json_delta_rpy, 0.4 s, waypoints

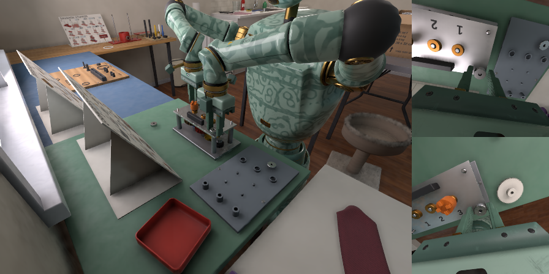R 445 -125 105, 1 0 -100, 2 -100 0, 33. L 490 80 106, 0 0 -100, -13 99 0, 33. Base. Camera 791 510 461, -43 -68 -59, -84 54 -1

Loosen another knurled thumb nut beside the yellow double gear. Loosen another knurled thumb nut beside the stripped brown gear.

{"right": {"position": {"x": 0.5, "y": -0.4, "z": 0.2}, "rotation": {"roll": 0.2, "pitch": 0.3, "yaw": -56.4}}, "left": {"position": {"x": 0.8, "y": -0.1, "z": -0.2}, "rotation": {"roll": -0.1, "pitch": 0.0, "yaw": -55.8}}, "base": {"forward": 0.0, "left": -0.1, "turn_left": 0.0}}
